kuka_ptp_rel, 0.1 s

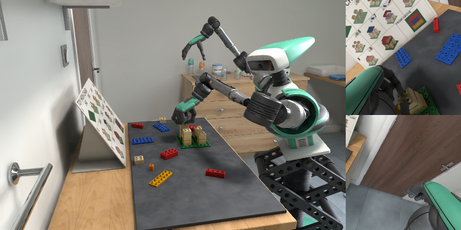R joints 143 54 -76 87 -92 103 -148, 538 -278 313, 0 -1 -100, 100 0 0, 96, tips 15 -12 123, 21 106 124, 4 106 125, -13 107 122, -28 104 102. L joints 138 58 -103 120 74 -88 80, 532 204 81, -1 1 -100, -94 -34 1, 8, tips 17 -31 106, 18 -63 107, 6 -45 62, -10 -43 56, -22 -42 51. Torso joints 120. Base. Camera 391 1316 513, 16 -93 -32, -99 -17 -1

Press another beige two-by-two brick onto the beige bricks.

R: PTP_REL {A1 0.01, A2 -0.09, A3 -0.01, A4 -0.10, A5 -0.02, A6 0.00, A7 -0.02}
L: PTP_REL {A1 -0.05, A2 0.26, A3 -0.37, A4 1.48, A5 -2.13, A6 -0.04, A7 1.79}
L: GRIP(0.0)
L: SET_thumb({thumb_x 0.6, thumb_y -2.2, thumb_z -0.6})
L: SET_index({index_x 0.9, index_y 0.6, index_z -0.7})
